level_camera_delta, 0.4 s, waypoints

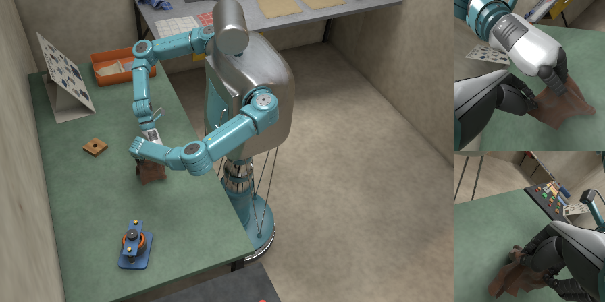R -246 1401 1256, -1 100 -1, 42 0 -91, 1, tips 14 33 124, 21 47 125, 4 50 126. L -315 1400 1226, 0 100 0, 42 0 -91, 0, tips 17 -43 124, 21 -56 124, 4 -48 125. Base. Camera 1512, 2 73 68, 100 -3 0

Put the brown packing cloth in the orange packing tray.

R518405529500445499499t509550471i495469479m502480487 L538403501500445500500t506454468i498527485m502518488 B500500500
